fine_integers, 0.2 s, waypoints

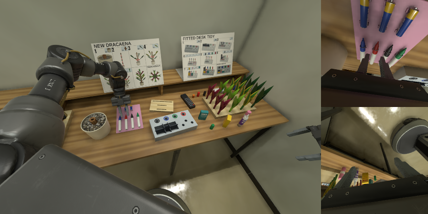R 560 -452 132, 0 42 -91, -100 0 0, 110. L 475 421 51, -38 -27 -88, 57 -82 0, 30. Base. Head 22 47. Camera 125 30 629, 63 25 -73, 37 -93 0
55971,-45234,13233,-19775,19829,4406,11000,47496,42114,5144,27783,8752,-6889,2973,0,0,0,3818,8214

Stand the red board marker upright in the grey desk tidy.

55944,-45238,13254,-19775,19826,4402,11000,47510,42112,4730,27792,8756,-6858,2973,-26,0,-2,3813,8197
